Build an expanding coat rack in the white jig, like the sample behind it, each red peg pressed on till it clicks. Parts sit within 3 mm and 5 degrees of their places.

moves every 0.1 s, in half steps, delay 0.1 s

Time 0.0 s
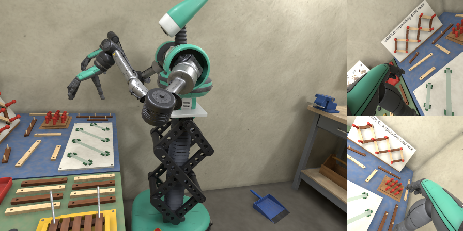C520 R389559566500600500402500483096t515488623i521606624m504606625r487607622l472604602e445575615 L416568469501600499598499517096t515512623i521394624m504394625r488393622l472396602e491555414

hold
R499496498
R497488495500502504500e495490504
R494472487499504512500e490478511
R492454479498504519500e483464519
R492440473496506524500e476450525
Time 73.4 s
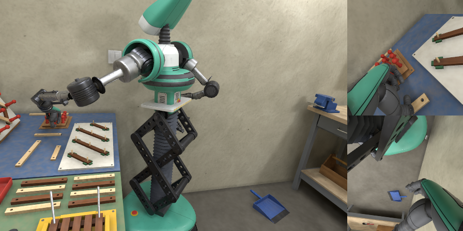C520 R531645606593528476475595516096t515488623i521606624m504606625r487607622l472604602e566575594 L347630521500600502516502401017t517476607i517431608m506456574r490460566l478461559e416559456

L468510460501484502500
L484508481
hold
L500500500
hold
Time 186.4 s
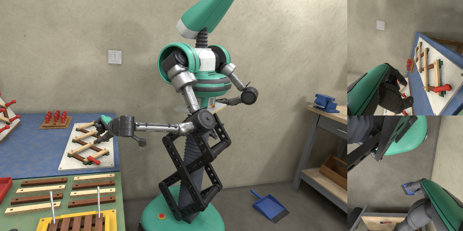C520 R588645590587528460478595520096t515488623i521606624m504606625r487607622l472604602e620575572 L431605450427567514503523403016t515475624i515431625m506456574r490460566l479461559e533585462

L485556516474522519500
L487556515476520518500
L491554513481516516500
L494542510487512511500
L495522504
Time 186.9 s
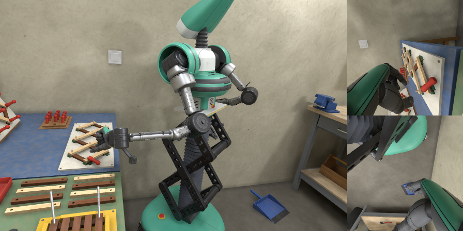C520 R588645590587528460478595520096t515488623i521606624m504606625r487607622l472604602e620575572 L427619454419556515483503401016t515475624i515431625m506456574r490460566l479461559e529589465

hold
hold
hold
hold
L503512501498502501500
L505528502497502504500
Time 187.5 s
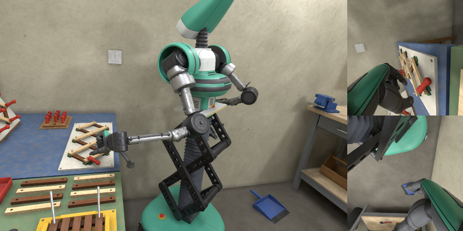C520 R588645590587528460478595520096t515488623i521606624m504606625r487607622l472604602e620575572 L427622454419556516481501402016t515475624i515431625m506456574r490460566l479461559e529589465

L505536502498502505500
L505534502
L503526501498502501500
L500520500
L500512500
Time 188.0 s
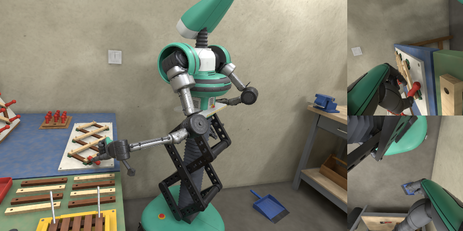C520 R588645590587528460478595520096t515488623i521606624m504606625r487607622l472604602e620575572 L428629454417554517480499402016t515475624i515431625m506456574r490460566l479461559e528590467

L500504500
hold
hold
L500502500
L500506500
L500508500
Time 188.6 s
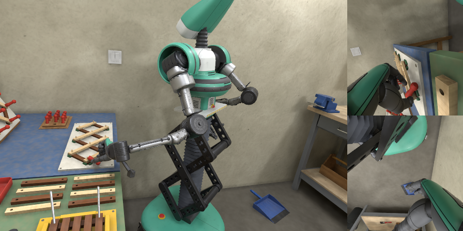C520 R588645590587528460478595520096t515488623i521606624m504606625r487607622l472604602e620575572 L428630454418554516480499402016t515475624i515431625m506456574r490460566l479461559e528590467

L500508500
L500510500
L500510500
L498508501
hold
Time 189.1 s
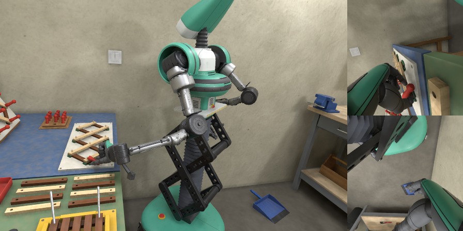C520 R588645590587528460478595520096t515488623i521606624m504606625r487607622l472604602e620575572 L428633454417554516480499402016t515475624i515431625m506456574r490460566l479461559e528591468

L500500500
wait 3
Lt500497500i500501500
Lt500495500i500503500
hold
Lt500496500i500503500
Lt500496500i500503500
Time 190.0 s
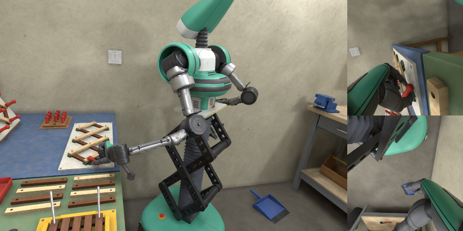C520 R588645590587528460478595520096t515488623i521606624m504606625r487607622l472604602e620575572 L428633454417554516480499402011t515471624i515433625m506456574r490460566l479461559e528591467

Li500503500
Lt500496500i500503500
Lt500496500i500504500
Lt500496500
Lt500496500i500504500
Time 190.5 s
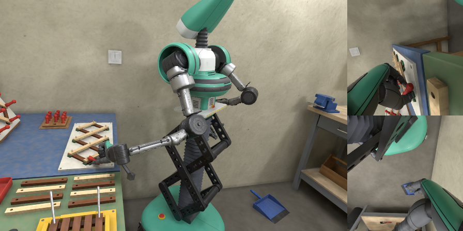C520 R588645590587528460478595520096t515488623i521606624m504606625r487607622l472604602e620575572 L428633454417554516480499402004t515466624i516437625m506456574r490460566l479461559e528591467

Lt500499500i500501500
Lt500494498i501506498m500500498r500500499l500500499
Lt501488496i502511496m500500497r500500497l500500497
Lt501486495i502513496
Lt501486495i502513496m500500497r500500497
L500494500m500500497r500500497l501499498
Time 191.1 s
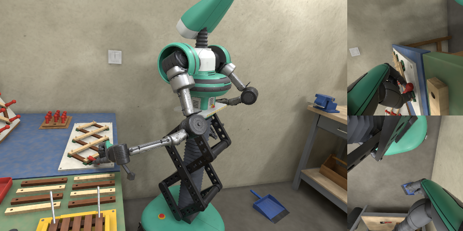C520 R588645590587528460478595520096t515488623i521606624m504606625r487607622l472604602e620575572 L428633454417554516480499402001t515463624i516439625m506456572r490460563l479461557e528591468

L500486500m500500497l501499498
L500476500m500500497r500500497l501499498
L500468500m500500497r500500497l500500498
L500460500
L500456500m500500497r499499497l500500498
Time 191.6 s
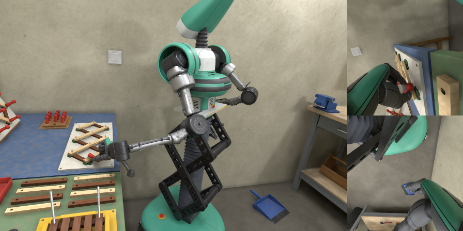C520 R588645590587528460478595520096t515488623i521606624m504606625r487607622l472604602e620575572 L428628454418554516480499402001t515463624i516439625m506456567r491460559l479460554e529590467

L500456500
L500460500
L500476500m500499498r500499499l500499499
hold
hold
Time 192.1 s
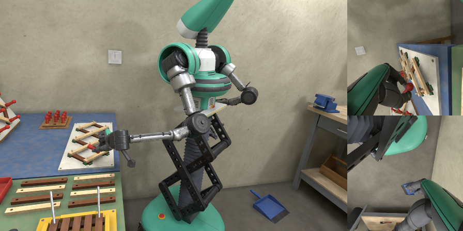C520 R588645590587528460478595520096t515488623i521606624m504606625r487607622l472604602e620575572 L428619454418554516480499402001t515463624i516439625m506455564r490459557l478459552e530589466

L489492501511496495500t502487496m500500499r500498499e492496488
L479486501521494488500
L471490500530490484500
L469498499531490481500
L467502500532488478500
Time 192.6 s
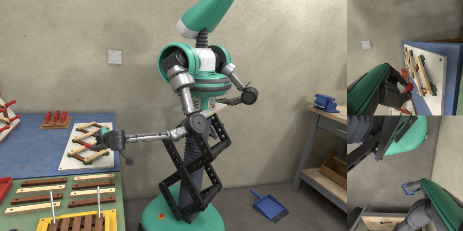C520 R588645590587528460478595520096t515488623i521606624m504606625r487607622l472604602e620575572 L424618454422559521486516402001t515463624i516439625m506455563r490457556l478459551e524589462

L467502500532488478500
L467504500532486478500
L467504500530486479500
L467504500529486477500
L469504499528486475500
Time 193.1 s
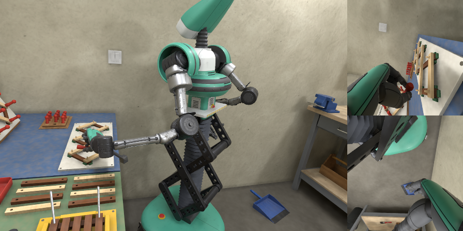C520 R588645590587528460478595520096t515488623i521606624m504606625r487607622l472604602e620575572 L415619455432567530502543410001t515463624i516439625m506455563r490457556l478459551e515590460

L467506500528484475500
L467506500528484475500
L467504500528484475500
L469506499527484474500
L467506500525484473500
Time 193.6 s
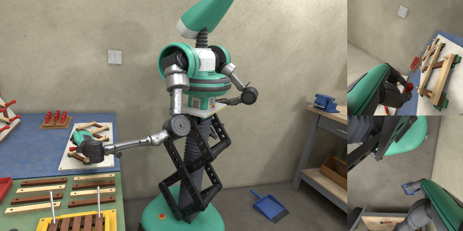C520 R588645590587528460478595520096t515488623i521606624m504606625r487607622l472604602e620575572 L407620455443572539526561425001t515463624i516439625m506455563r490457556l478459551e507590459

L467506500525484473500e478494491
L467504500525484473500
L469504499525484473500
L467504500522484472500
L467506500521482470500
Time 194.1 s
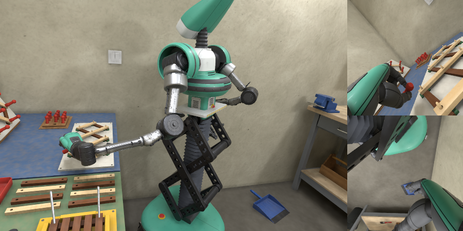C520 R588645590587528460478595520096t515488623i521606624m504606625r487607622l472604602e620575572 L399622456456575549551566445001t515463624i516439625m506455563r490457556l478459551e500589457

L466506498521482470500
L469506499521482470500
L467504500519484471500
L467506500518484469500
L466506498518482469500
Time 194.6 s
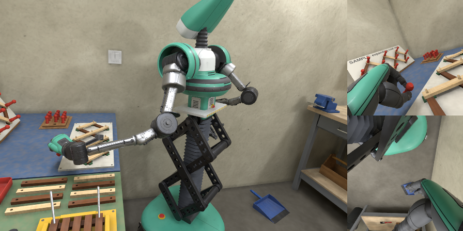C520 R588645590587528460478595520096t515488623i521606624m504606625r487607622l472604602e620575572 L391624456469576557575556466001t515463624i516439625m506455563r490457556l478459551e494587455

L467506500518482469500
L467506500516484468500
L467504500516484468500
L467506500515484466500
L467508500515484466500
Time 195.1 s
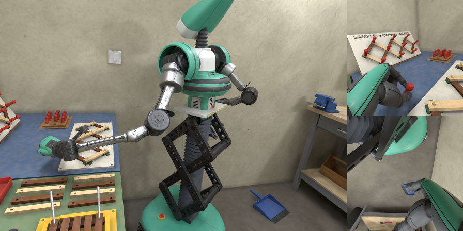C520 R588645590587528460478595520096t515488623i521606624m504606625r487607622l472604602e620575572 L383625456482573565593535486001t515463624i516439625m506455563r490457556l478459551e486583453

L467508500513484467500
L469510499512484465500
L471514500510488469500
L476518500508490476500
L487514500505494487500
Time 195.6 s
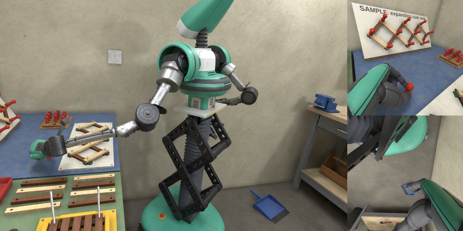C520 R588645590587528460478595520096t515488623i521606624m504606625r487607622l472604602e620575572 L376628457495569572600507500001t515463624i516439625m506455563r490457556l478459551e475578453

hold
hold
hold
hold
hold
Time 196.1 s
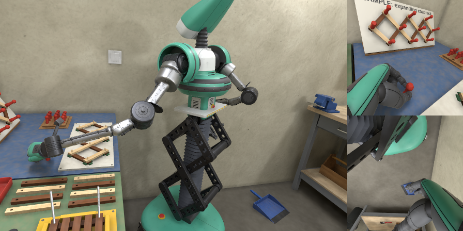C520 R588645590587528460478595520096t515488623i521606624m504606625r487607622l472604602e620575572 L375630457496569573600503502001t515463624i516439625m506455563r490457556l478459551e474578453

L501502497
L501504497500502500500
L501506497
L500508500
L500510500
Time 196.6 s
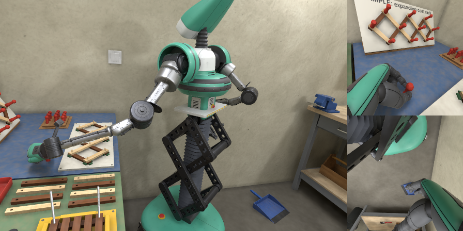C520 R588645590587528460478595520096t515488623i521606624m504606625r487607622l472604602e620575572 L375631456497568573600504501001t516463624i516439625m506455563r490457556l478459551e473577454

L500512500
L500498500
hold
hold
hold
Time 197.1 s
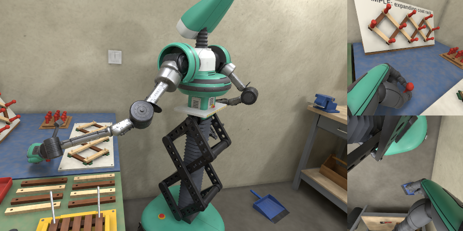C520 R588645590587528460478595520096t515488623i521606624m504606625r487607622l472604602e620575572 L375631456497568573600503501001t516463624i516439625m506455563r490457556l478459551e473577454

hold
hold
L500500500t501494498i501507498
Lt501500500i500501500
Lt500501500i500499500
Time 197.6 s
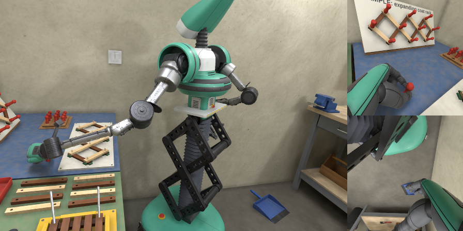C520 R588645590587528460478595520096t515488623i521606624m504606625r487607622l472604602e620575572 L375631456497569573600503501002t516464624i516439625m506455563r490457556l478459551e473577454

Lt500501500i500498500
Lt500502500i500498500
Lt500503500i500497500
Lt499510500i499492500m500501504r500502504l500501502
Li499494500l500502505
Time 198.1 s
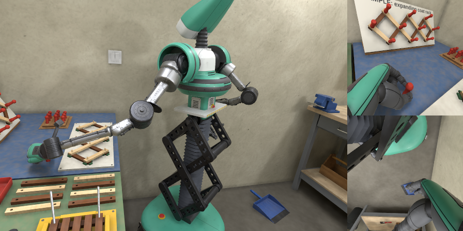C520 R588645590587528460478595520096t515488623i521606624m504606625r487607622l472604602e620575572 L375631456497569573600503501008t516468625i516434625m506455563r490457556l478459551e473577454

Li499497500m500501509r500502507
Lr500500504
Lm500500506r500500504l501500502
Lm500500502
L500496500m500500502r500500502l500500502
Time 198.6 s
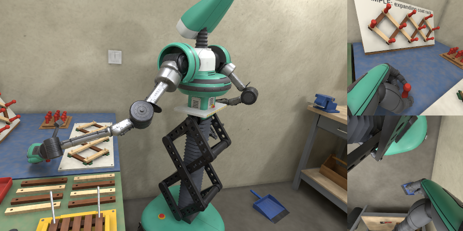C520 R588645590587528460478595520096t515488623i521606624m504606625r487607622l472604602e620575572 L375631456497569573600503501016t515475624i515431625m506457573r490459564l479461557e473577454

L500488500r500500502l500500502
L500474500
L500462500r500501501
L502452499r500501501l500500501
L500448500
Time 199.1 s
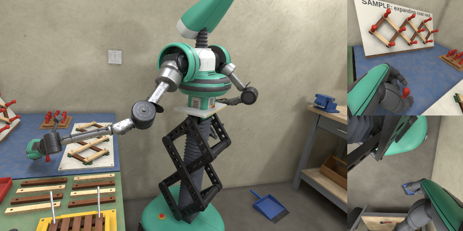C520 R588645590587528460478595520096t515488623i521606624m504606625r487607622l472604602e620575572 L375624456497569573600503501016t515475624i515431625m507457574r490460566l478461559e476576451

L500456500
hold
L500494500
hold
hold
Lt500501500i500498500m500500501
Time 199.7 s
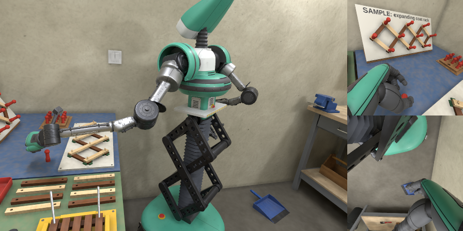C520 R588645590587528460478595520096t515488623i521606624m504606625r487607622l472604602e620575572 L375618456497569573600503501016t515475624i515431625m507457574r490460566l478461560e478575449

Lt500509502i501489502m499499512
Lt500522502i503477502m498488533
Lt500531499i506470499m497459547
Lt500528496i505476497m500440538
Li506485497m502455519
Lt500509498m502474502
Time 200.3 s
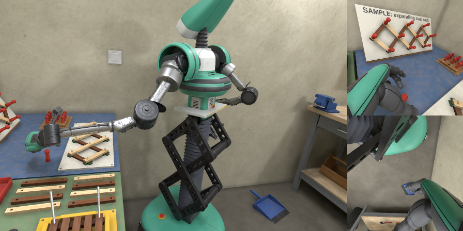C520 R588645590587528460478595520096t515488623i521606624m504606625r487607622l472604602e620575572 L375618456497569573600503501087t515507624i520398625m504411625r490460566l478461560e478575449

Lm501489500
Lt500501500
hold
hold
L501498502487500500500t500490502i500505501m500506500
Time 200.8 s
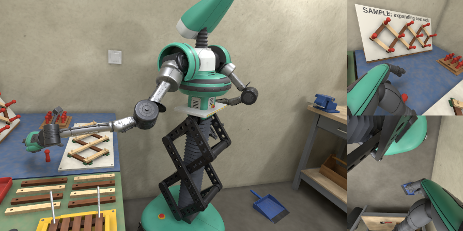C520 R588645590587528460478595520096t515488623i521606624m504606625r487607622l472604602e620575572 L375618456497569573600503501096t515512623i524394624m506394626r490460566l478461560e478575449

L499494503471500499500t500484502i500511501m500512500
L498492505462500498500t500484501i500513501
L499492507462500498500t500489500i500512500m500511500
L499494507462500498500t500491500i500511500m500512500
L499494507462500498500t500488500i500511500m500512500e511464472
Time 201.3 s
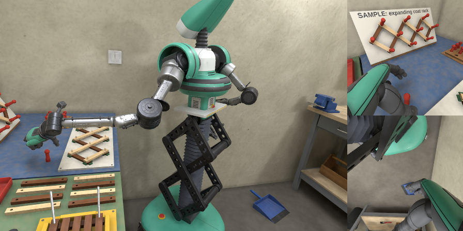C520 R588645590587528460478595520096t515488623i521606624m504606625r487607622l472604602e620575572 L375618457498585552600502500071t515495625i523410626m506407626r490460566l478461560e483570444

L500496509462500498500t500486500i500511500m500512500
L500496509462500498500i500511500m500512500
L499496507462500498500t500491500i500512500m500512500
L499496507462500498500t500495500i500508500
L498500510463500498500t500497499i500502499m500502499r500500499
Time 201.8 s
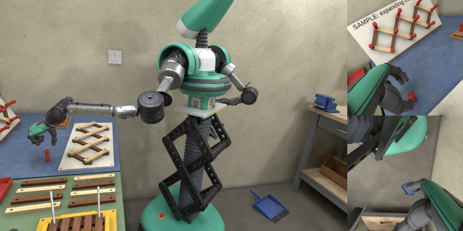C520 R588645590587528460478595520096t515488623i521606624m504606625r487607622l472604602e620575572 L375618457499598520600501500037t515479625i523427626m506427626r490460566l478461560e483562439

L500504509468500498500t500500499i500502500m500502500r499500500
L500504504479502499500t500499500
L500504500t500496500i500504500m500504500r500500499l501500499
L500504500497500499500t500500501i500502500m500502500r501500500l501500500
Lt500499500
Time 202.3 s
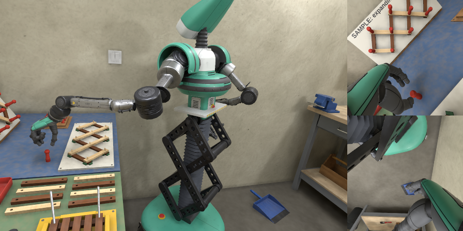C520 R588645590587528460478595520096t515488623i521606624m504606625r487607622l472604602e620575572 L375619458500600501600500499029t515475624i523431625m506431625r490460566l479461559e481559438

Lt500494499i500504499m500504499r500500499l500500499
Lt500498500i500501500m500502500r499500500l500500501
L500502500t500496499i500502499m500502499l500501500
L501520497t500502500i500499500m500499500r500500501l500500501
L502538495t500501500i500499500
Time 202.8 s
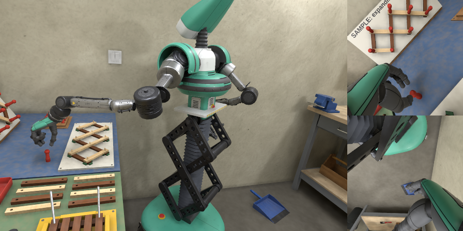C520 R588645590587528460478595520096t515488623i521606624m504606625r487607622l472604602e620575572 L375620458500600500600500500023t515472624i523434625m506434625r490460566l479461560e481559438

L503544496e495502503
L500536500
L500520500
hold
hold
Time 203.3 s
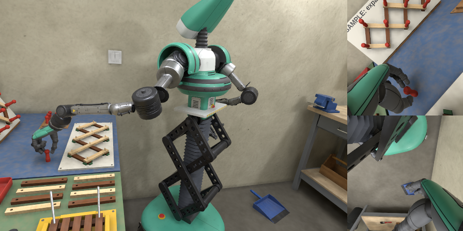C520 R588645590587528460478595520096t515488623i521606624m504606625r487607622l472604602e620575572 L375628457500600500600500500026t515473624i523433625m506433625r490460566l479461560e480560439

Lt500498500i500501500m500502500
Lt500496500i500503500m500504500
hold
Lt500497500i500504500m500504500
Lt500497500i500504500m500504500
Lt500497500m500504500
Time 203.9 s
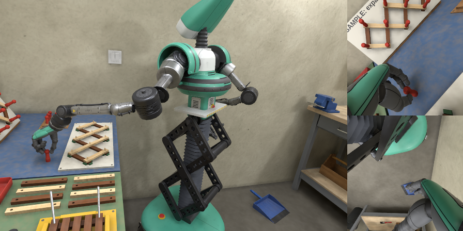C520 R588645590587528460478595520096t515488623i521606624m504606625r487607622l472604602e620575572 L375628457500600500600500500018t515469624i523436625m506437625r490460566l479461560e480560439

Lt500497500i500504500m500504500
Lt500502500i500504500m500499500
Li500504500
Lt500494499i500501500m500503499l500500499
Lt501487497i499501499m500506498r500500497l500500497
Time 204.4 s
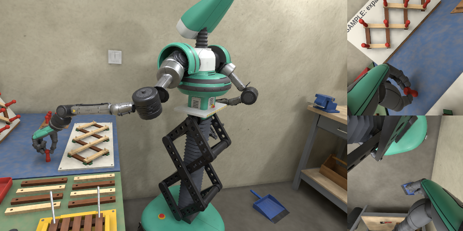C520 R588645590587528460478595520096t515488623i521606624m504606625r487607622l472604602e620575572 L375628457500600500600500500016t515471624i524441625m506438625r490460566l479461560e480560439

Lt501490498i500500499m500504499l501500497
L500498500t501491498i499502499m500504499r500500497
L500494500i499504499m500505498r500500497l501499498
L500486500t500490497m500506497r500500497l501500498
L500472500i499506498m500507497l500500498
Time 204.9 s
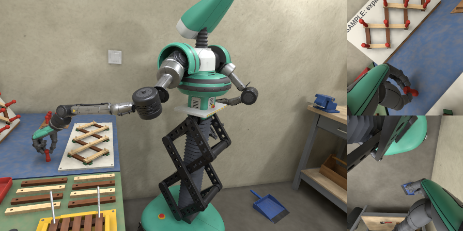C520 R588645590587528460478595520096t515488623i521606624m504606625r487607622l472604602e620575572 L375627457500600500600500500013t516467624i523439625m506439626r490460562l479460556e480560439

L500456500r500500497l500500498
L500448500l500500498
L500448500
L500464500t500489497i500504499r500499498l500499498
hold
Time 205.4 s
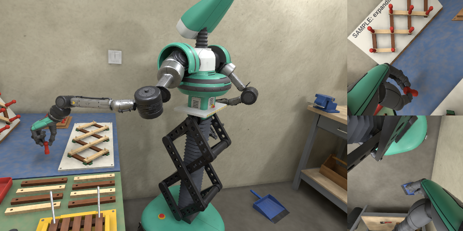C520 R588645590587528460478595520096t515488623i521606624m504606625r487607622l472604602e620575572 L375616457499600500600501500012t516467624i523440625m506439625r490460559l479460553e482558438

hold
Lr499499499l500499499
B501500499
B506499493
Lr500499499 B517498481
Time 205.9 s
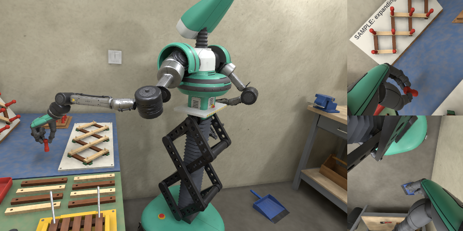C520 R588645590587529460478595521096t515488623i521606624m504606625r487607622l472604602e620575572 L374615458500600500600500499012t516467624i524440625m506439625r490459557l478458551e480558438

B528497469
B536496461
B539495457
B537495459
B530496466
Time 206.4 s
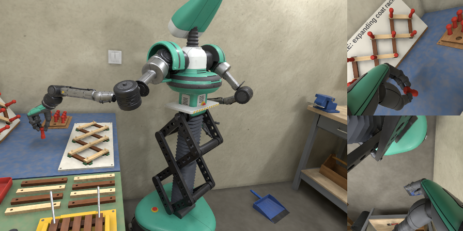C520 R580645596581528449482596523096t515488623i521606624m504606625r487607622l472604602e610575573 L351616494500600500599500486012t516467624i524440625m506439625r490458556l478458551e454558459

B520498477
hold
hold
hold
hold
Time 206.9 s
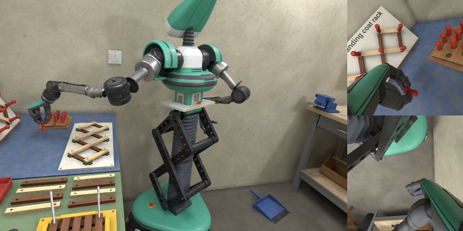C520 R579645596579528446482595524096t515488623i521606624m504606625r487607622l472604602e607575573 L346615504500600500598500482012t516467624i524440625m506439625r490458556l478458551e447558466

hold
L502484486
L508470461500498500500
L517462430
L524462407500498500500t499489497r500499499
